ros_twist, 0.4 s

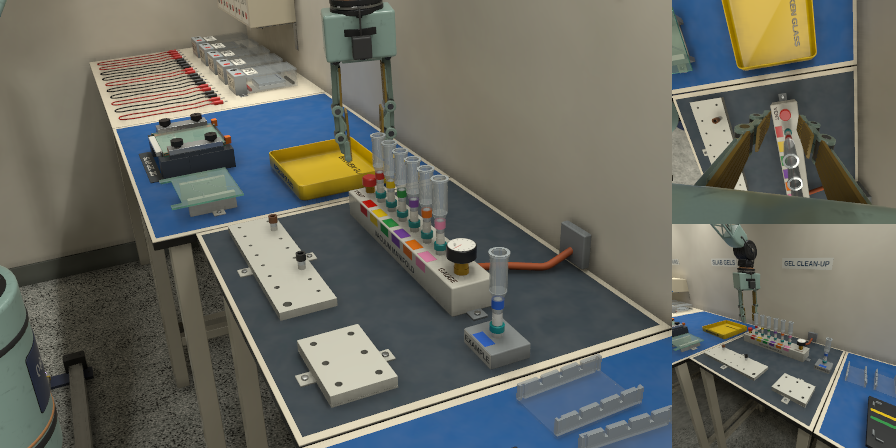R 774 -26 144, 1 0 -100, 96 -29 1, 54. Base. Camera 307 -1204 600, 29 85 -44, 93 -35 -7

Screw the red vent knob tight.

twist: {linear: {x: -0.047, y: -0.002, z: 0.196}, angular: {x: 0.00, y: 0.00, z: 0.00}}
gripper: {position: 0.060}
cmd_vel: {linear: {x: 0.000, y: 0.000}, angular: {z: 0.000}}
